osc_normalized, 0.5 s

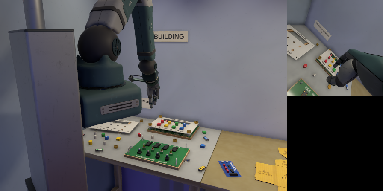R 465 279 205, 0 0 -100, 84 54 0, 21, tips 15 22 124, 15 72 125, 6 44 74. Base. Camera -223 -601 550, 56 79 -26, 81 -58 -1

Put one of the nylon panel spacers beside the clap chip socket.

[0.020, 0.070, -0.281, -0.001, 0.009, 0.028, 0.56, 0.000, 0.000, 0.000, 0.000, 0.000, 0.000, 0.000, 0.000, 0.000, 0.000, 0.000, 0.000]
